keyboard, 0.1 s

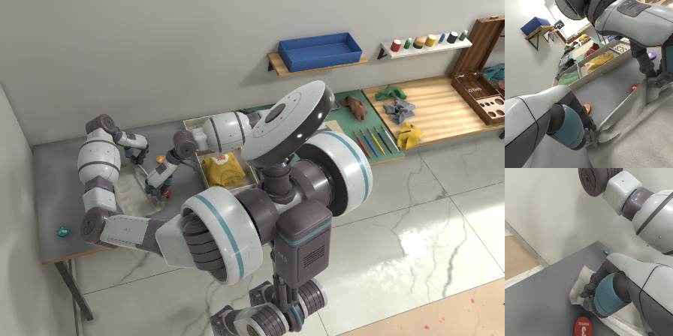R -219 1470 988, -5 100 -3, -82 -6 -57, 0, tips 19 49 153, 32 63 155, 6 62 153. L -329 1473 1156, 0 100 -1, -90 -1 -43, 0, tips 22 -46 154, 31 -63 155, 6 -60 154. Base. Camera 1531, 8 78 61, 99 -10 0

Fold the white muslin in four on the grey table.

R> d3 f3 w2 L> d5 f5 w3
